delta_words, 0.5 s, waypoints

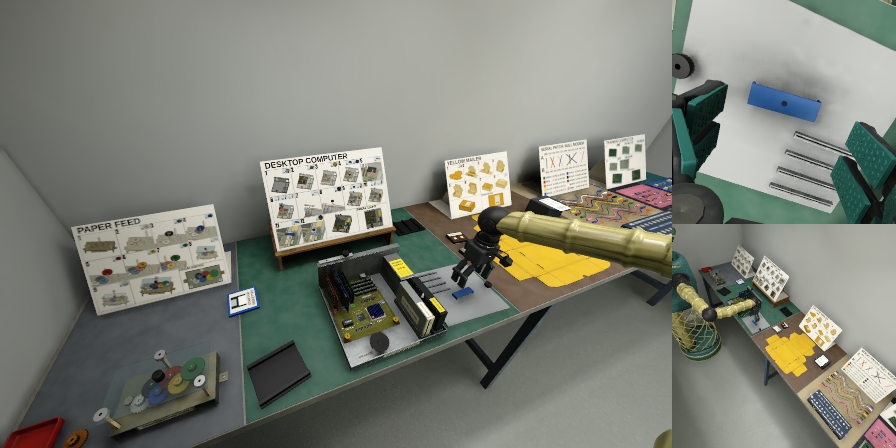R 454 633 587, -1 100 0, -92 0 -38, 92. Base. Head -10 35. Camera 726, 0 57 82, 100 0 0

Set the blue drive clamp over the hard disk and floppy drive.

R right 1 down 71 near 2 tipaway 0 B500500500 E501500
